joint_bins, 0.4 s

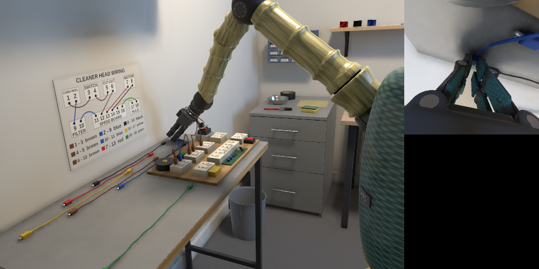R joints 136 19 -38 98 107 -26 65, 764 -735 32, 65 -22 -72, 32 95 0, 11. Torso joints 475. Camera 500 701 499, 9 -95 -31, -100 -7 -6

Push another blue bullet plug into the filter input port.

148 120 120 129 73 110 157 0 128
